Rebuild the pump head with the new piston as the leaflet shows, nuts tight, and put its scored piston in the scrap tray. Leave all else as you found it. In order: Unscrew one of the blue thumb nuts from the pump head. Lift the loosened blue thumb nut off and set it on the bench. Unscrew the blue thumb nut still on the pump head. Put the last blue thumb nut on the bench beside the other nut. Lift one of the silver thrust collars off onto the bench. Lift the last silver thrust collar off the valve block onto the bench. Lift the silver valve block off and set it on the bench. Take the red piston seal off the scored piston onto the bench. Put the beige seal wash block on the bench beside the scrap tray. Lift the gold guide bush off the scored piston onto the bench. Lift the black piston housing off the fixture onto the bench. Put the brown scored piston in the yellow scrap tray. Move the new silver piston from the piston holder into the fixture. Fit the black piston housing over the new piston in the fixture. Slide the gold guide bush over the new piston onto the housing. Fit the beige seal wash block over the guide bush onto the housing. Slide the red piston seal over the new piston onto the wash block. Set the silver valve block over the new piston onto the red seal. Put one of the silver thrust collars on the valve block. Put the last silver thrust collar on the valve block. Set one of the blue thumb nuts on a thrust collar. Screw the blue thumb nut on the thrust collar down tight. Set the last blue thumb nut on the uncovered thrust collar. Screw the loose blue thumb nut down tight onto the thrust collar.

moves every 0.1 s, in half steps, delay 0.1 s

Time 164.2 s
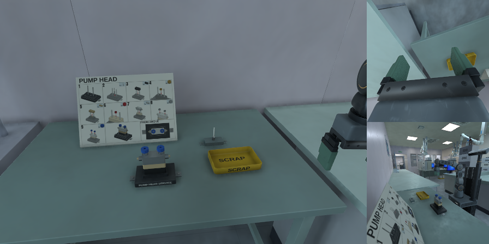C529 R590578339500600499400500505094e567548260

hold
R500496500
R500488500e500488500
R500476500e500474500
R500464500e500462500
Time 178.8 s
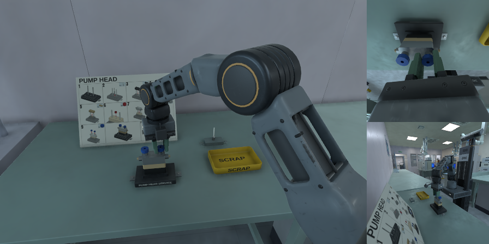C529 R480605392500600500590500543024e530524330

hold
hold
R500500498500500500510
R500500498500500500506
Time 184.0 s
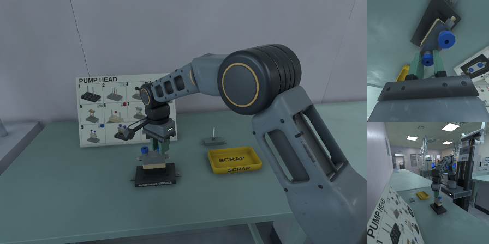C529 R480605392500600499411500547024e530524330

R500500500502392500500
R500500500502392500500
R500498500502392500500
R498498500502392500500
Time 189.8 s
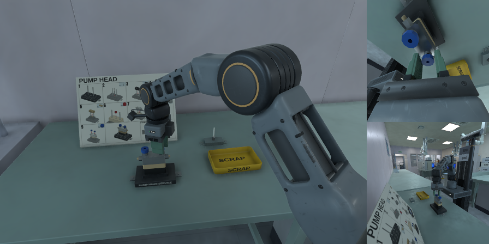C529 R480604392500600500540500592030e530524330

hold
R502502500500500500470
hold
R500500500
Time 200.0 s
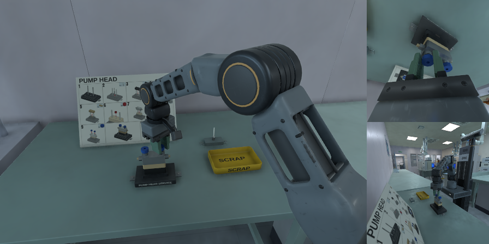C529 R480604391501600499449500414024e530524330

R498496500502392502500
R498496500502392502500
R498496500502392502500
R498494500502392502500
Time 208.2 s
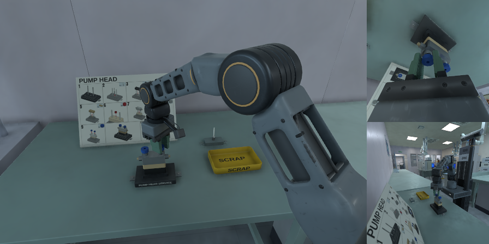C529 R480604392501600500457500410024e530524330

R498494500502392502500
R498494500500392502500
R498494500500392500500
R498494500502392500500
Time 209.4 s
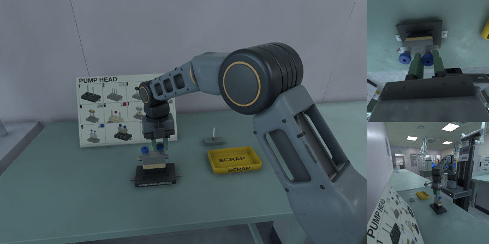C529 R480603391500600500592500538024e530523329

hold
hold
hold
R500488500
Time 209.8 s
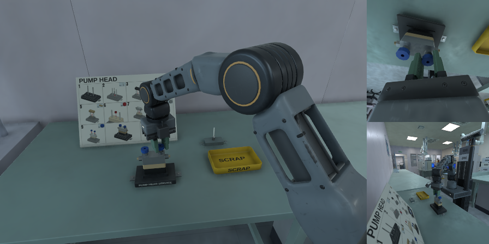C529 R480603391500600500588500547024e530523329

R500478498500506500500
R499478492500544500500
R498488486498584500500
R497496479498600500500
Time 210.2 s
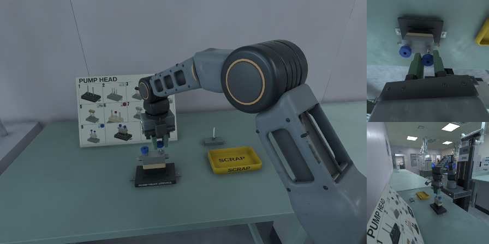C529 R479599390500600500599500517024e531522328

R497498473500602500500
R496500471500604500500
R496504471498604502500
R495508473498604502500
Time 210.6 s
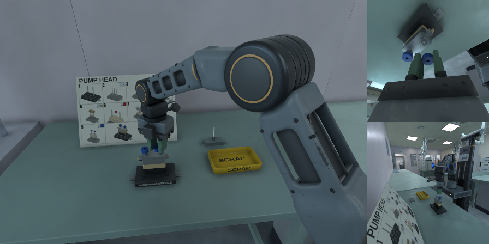C529 R478600384500600500583500443024e532520325

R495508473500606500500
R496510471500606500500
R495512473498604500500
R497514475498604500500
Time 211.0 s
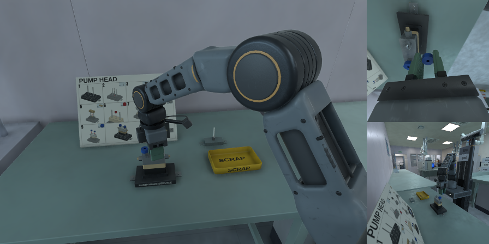C529 R478602378500600500518500402024e532518322

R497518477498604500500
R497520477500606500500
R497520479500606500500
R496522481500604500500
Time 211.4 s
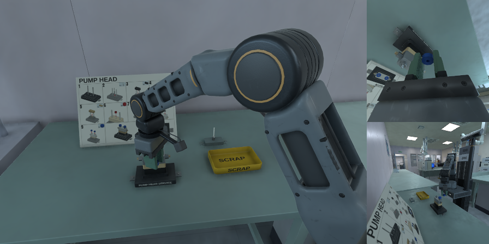C529 R477606373500600500443500418025e531518320

R498524482500604502500
R498526484500604502500
R498524486498604500500
R498526488498606500500
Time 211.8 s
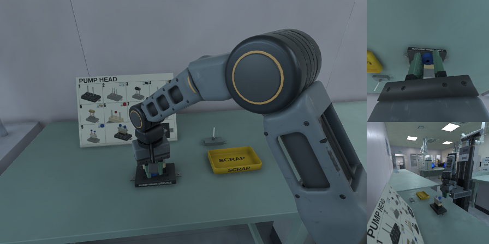C529 R476611370500600500402500481024e530518320

R499526492500606500500
R499528492500604502500
R499528494500604502500
R499528496500604500500
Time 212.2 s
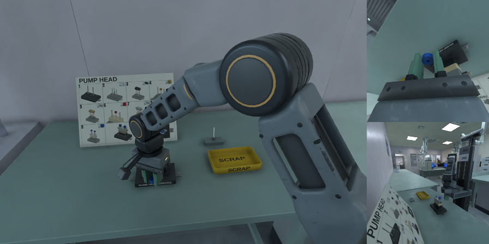C529 R476618368500600500417500556024e528519321

R500528496500604500500
R500528496500606500500
R500528498500598502500
R500540500500560502500
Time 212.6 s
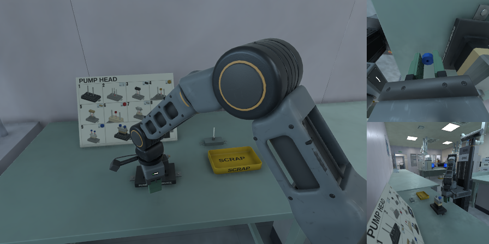C529 R476624367500600500479500598024e526521322

R500552502500522500500
R500544500
R500526500
R500510500
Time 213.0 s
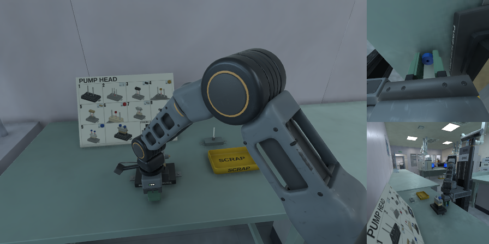C529 R476632367500600500489500599024e523525325

hold
hold
R500508500500500500510
R500508500500500500507
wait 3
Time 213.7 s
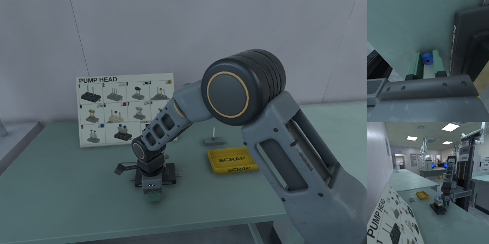C529 R476633367500600500489500599031e522525325

hold
hold
hold
R502462500
R502426500500502500505
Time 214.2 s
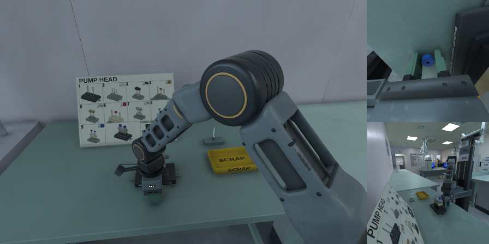C529 R476630367500600500489500599031e524524324

R500410504500514500500
R497412510498526500500
R492414519498532500500
R488418531500534500500
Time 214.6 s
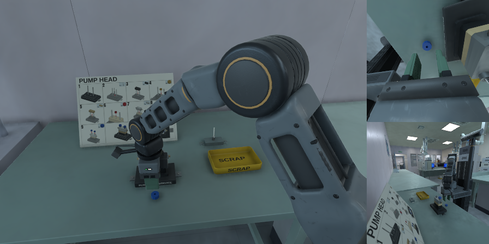C529 R475613369500600500502500600036e529518320

R482428546500534500500
R477440558500534500500
R473460569500532500500
R473478571500532500500
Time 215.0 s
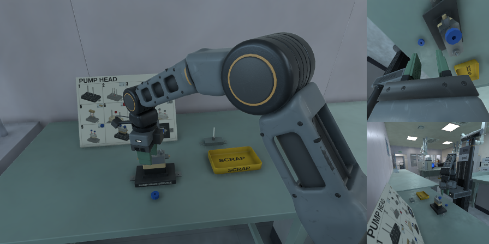C529 R471598379500600500528500596036e528521324

R479498556500532500500
R485510536500530500500
R494510517500520500500
hold
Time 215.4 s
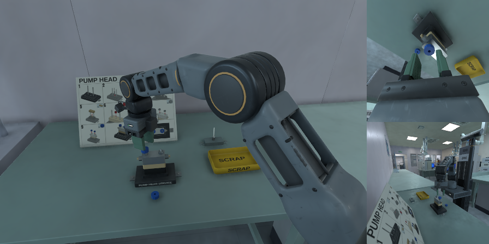C529 R467598390500600500549500587036e524528331

hold
hold
hold
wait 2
R498514500500500500496
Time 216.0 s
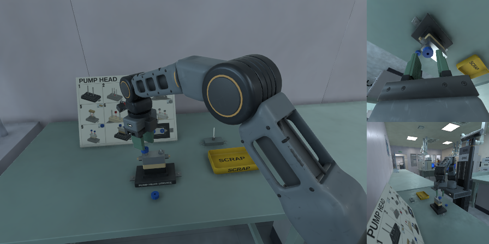C529 R467598390500600500550500587036e524528330

R498528500
R500532500
R500526500
R500516500
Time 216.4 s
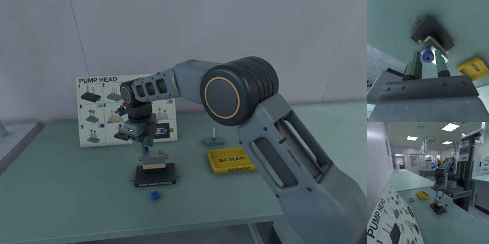C529 R467604390500600500550500587032e523529331

R500506500
hold
R500498500500500500468
hold
hold
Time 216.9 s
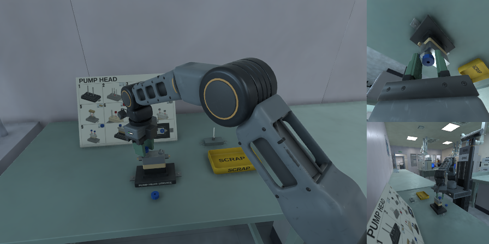C529 R467605390500600500550500587032e523530332

hold
hold
hold
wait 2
R500500500502454500500
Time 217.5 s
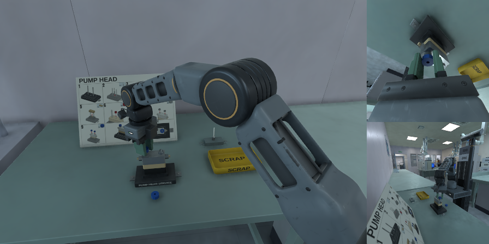C529 R467605390500600500550500587024e523530332

R500500500502408500500
R500500500502390500500
R500500500502390500500
R500500500502390500500
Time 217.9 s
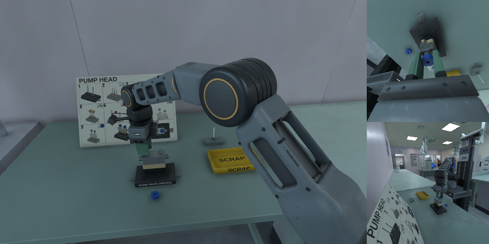C529 R467605390500600500488500599024e523530332

R500500500502390500500
R500500500502388500500
R500500500502388500500
R500500502502390500500
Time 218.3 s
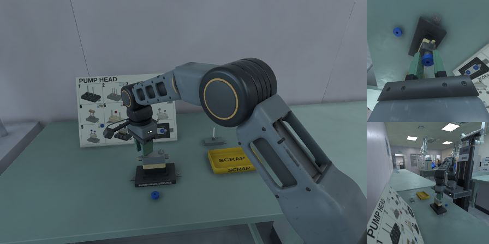C529 R467605390500600499419501558024e523530331

R500500502502390500500
R500500502502390502500
R498500502502388502500
R498500502502388502500
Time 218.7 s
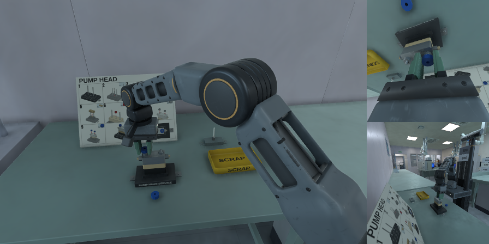C529 R467605390501600499402501480024e523530331

R498500502502390502500
R498500502502390502500
R498500502502388502500
R498500502500388502500
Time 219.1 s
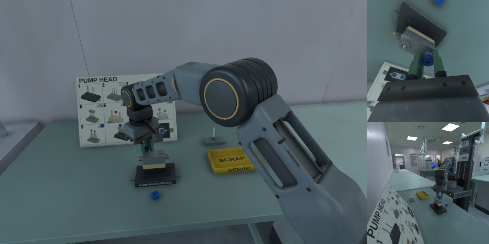C529 R467605390501600500449500414024e523529331

R498500502500390502500
R498500500500390502500
R498500500500388500500
R498500500500388500500
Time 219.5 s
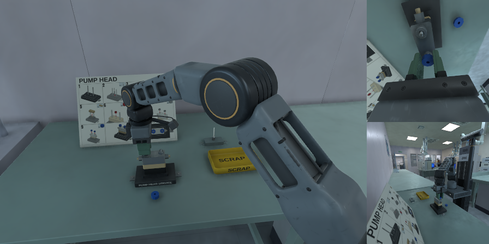C529 R467605390501600500529500404024e523529331

R498500500500390500500
R498500500500390500500
R498500500500388500500
R498500498502388500500
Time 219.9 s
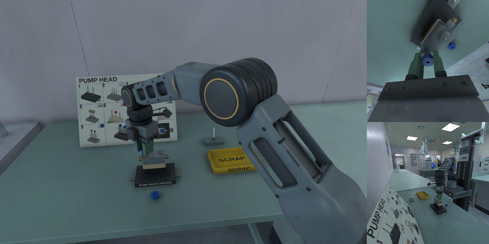C529 R467605390500600500590500457024e523530332

R498500498502390500500
R498500498500390500500
R498500498500398500500
R500500498500434500500
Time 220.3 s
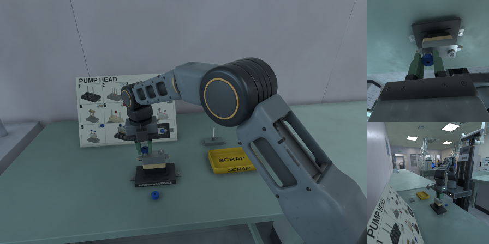C529 R467605390500600500593500537024e523529331

hold
hold
hold
R500500498500500500510
R500500498500500500506
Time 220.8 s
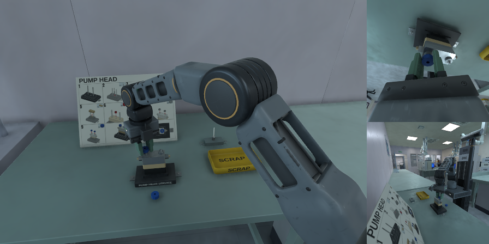C529 R467605390500600500584500554024e523529331

hold
hold
hold
hold
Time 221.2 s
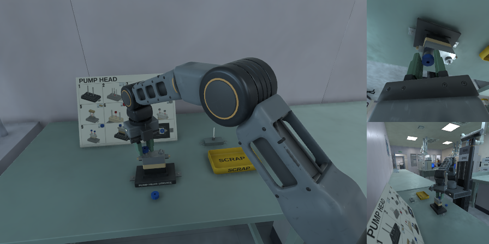C529 R467605390500600500584500555030e523529331

R500500500500526500500
R500500500500568500500
R500500500500598500500
R500500500500608500500
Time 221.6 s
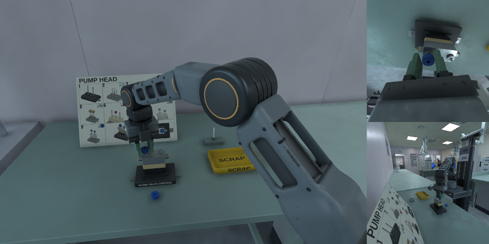C529 R467605390500600500597500524030e523529331

R500500500500608502500
R500500500500606502500
R502500500498608500500
R500500500498608500500
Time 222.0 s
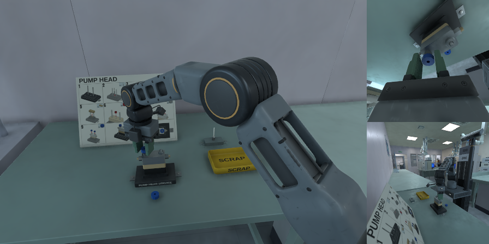C529 R467605390500600500585500447030e523529331

R500500500500608500500
R500500500500608500500
R500500500500608500500
R500500500498608500500
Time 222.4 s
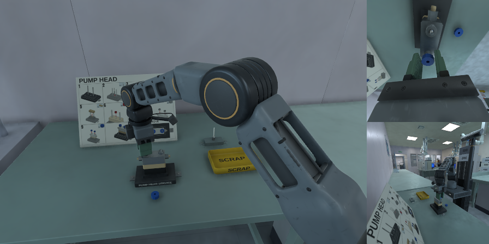C529 R467605390500600500520500402030e523529331

R500500500498608502500
R500500500500608502500
R500498500500608500500
R500498500500608500500
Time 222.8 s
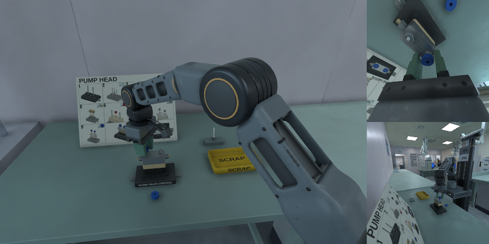C529 R467605390500600500443500418030e523529331

R500500500500608500500
R502500500498608500500
R500500500498608500500
R500500500500608500500
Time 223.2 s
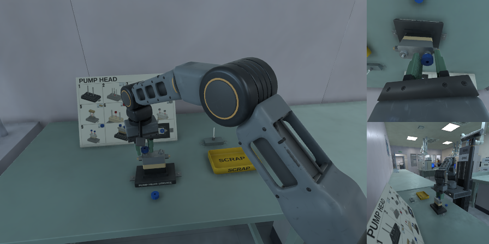C529 R467605390500600500401500484030e523530332

R500500500500608502500
R500500500500608502500
R502500500500608500500
R500500500500606500500
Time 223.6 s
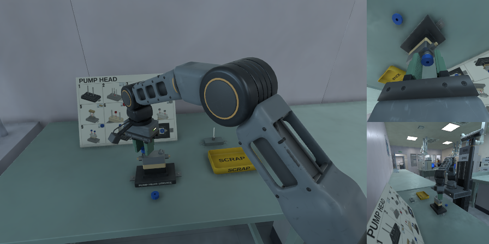C529 R467605390500600500421500561030e523529331

R500500500500608500500
R500500500498608500500
R500500500498608502500
R500500500500608502500
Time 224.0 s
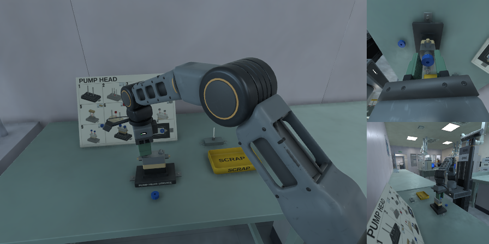C529 R467605390500600500489500599030e523530332

R500498500500584500500
R500500500500540498500
R500500500500510500500
hold
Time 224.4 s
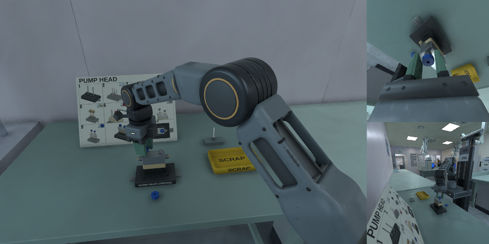C529 R467605390500600500536500593030e523529331

R502498500500500500470
hold
R500500500
hold
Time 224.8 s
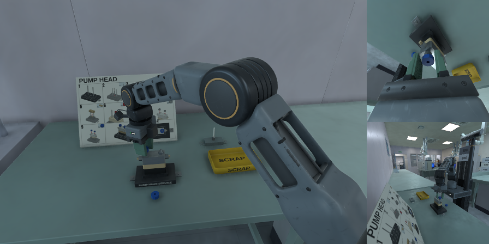C529 R467605390500600500537500593025e523529331

hold
hold
R500500500500476500500
R500500500500432500500
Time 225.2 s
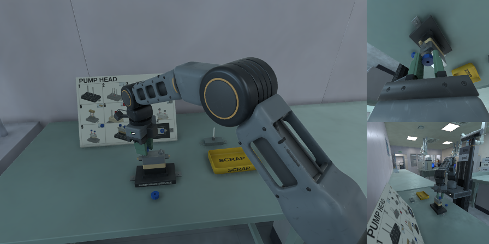C529 R467605390500600500530500595024e523529331

R500500500500402500500
R500500500502394500500
R500500500502392500500
R500500500502392500500
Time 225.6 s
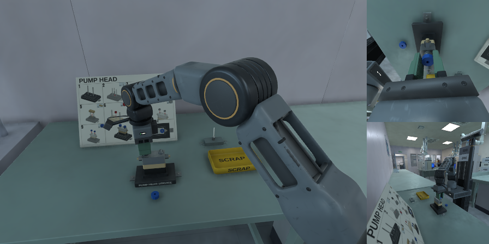C529 R467605390500600500456500590024e523529331

R500500500502392500500
R500500500502392500500
R500500500502392500500
R500500500502392500500
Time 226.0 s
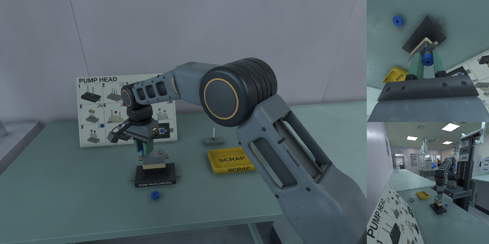C529 R467605390500600499405501530024e523530331

R498500502502392500500
R498500502502392502500
R498500502502392502500
R498500502502392502500
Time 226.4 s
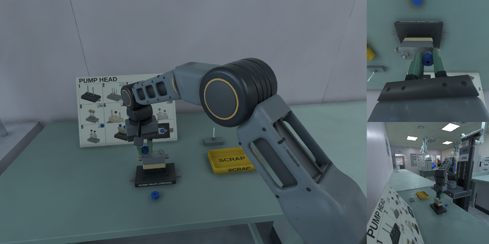C529 R467605390501600499412500452024e523530332

R498500502502392502500
R498500500502392502500
R498500500502392502500
R498500500502392502500
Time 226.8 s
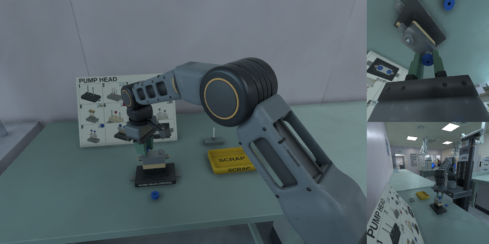C529 R467605390500600500474500403024e523529331

R498500500502392500500
R498500500500392500500
R498500500502392500500
R498500500502392500500
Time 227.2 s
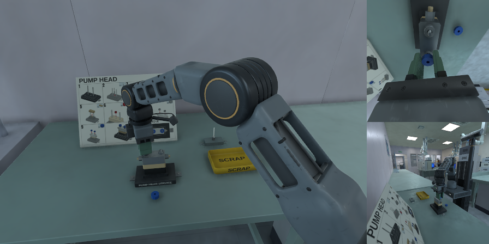C529 R467604390500600500552500415024e523529331

R498500500502392500500
R498500500502392500500
R498500500502392500500
R498500500502392500500
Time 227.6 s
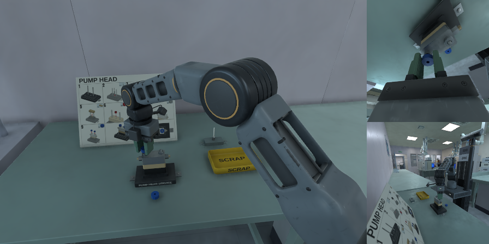C529 R467604390500600500598499479024e523530332

R498500500502392500500
R498500500502392500500
R498500500502416500500
R498500500502460502500
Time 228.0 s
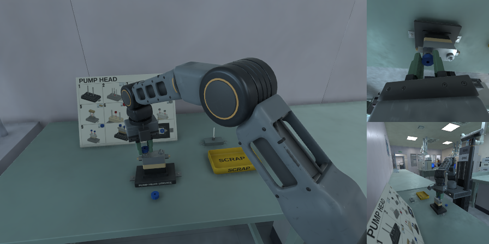C529 R467604390501600500586500550024e523530331

R498500500500490502500
hold
hold
R498500500500500500510
R498500500500500500506
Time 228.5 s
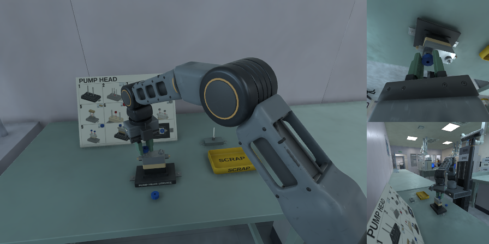C529 R467604390500600500584500555024e523530331

hold
hold
R502500500500526500500
R502500500500568502500
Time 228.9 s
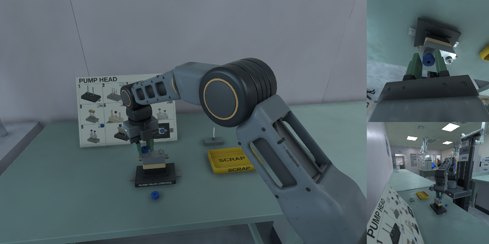C529 R467604390500600500588500548030e523530331

R500500500500598502500
R500500500500606500500
R500500500498608500500
R500500498498608500500
